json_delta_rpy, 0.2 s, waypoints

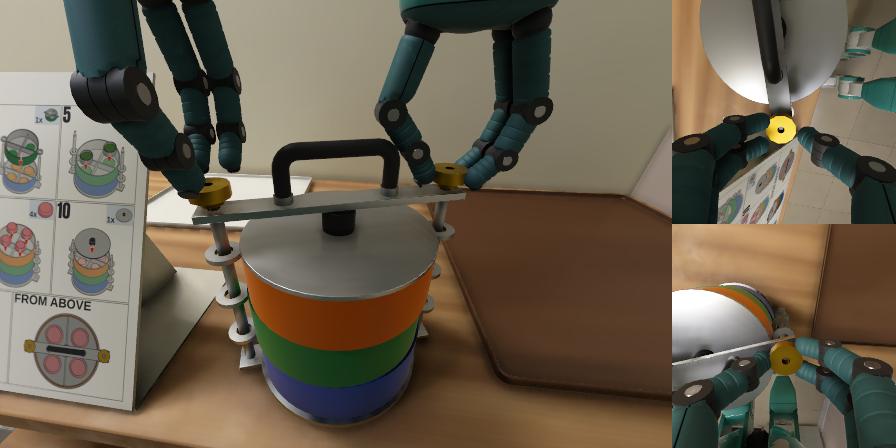R 403 -92 195, 0 -5 -100, 2 -100 5, 18, tips 0 -18 145, 12 17 146, -12 16 147. L 368 83 211, 1 -5 -100, -100 -1 -1, 23, tips 0 20 145, 12 -20 147, -12 -20 146. Base. Head -1 30. Camera 198 -1 261, 87 -1 -50, -1 -100 0

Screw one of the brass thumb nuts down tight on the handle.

{"right": {"position": {"x": -0.1, "y": 0.4, "z": 1.5}, "rotation": {"roll": 2.3, "pitch": 0.4, "yaw": 1.0}, "grip": 0.03, "thumb": {"thumb_x": 0.0, "thumb_y": 0.5, "thumb_z": -0.5}, "index": {"index_x": 0.0, "index_y": -0.5, "index_z": -0.5}, "middle": {"middle_x": 0.0, "middle_y": -0.5, "middle_z": -0.5}}, "left": {"position": {"x": 1.1, "y": -0.8, "z": -0.3}, "rotation": {"roll": 0.0, "pitch": 1.6, "yaw": 29.5}, "thumb": {"thumb_x": 0.0, "thumb_y": 0.1, "thumb_z": 0.0}, "index": {"index_x": 0.0, "index_y": 0.4, "index_z": -0.1}, "middle": {"middle_x": 0.0, "middle_y": 0.5, "middle_z": 0.0}}}
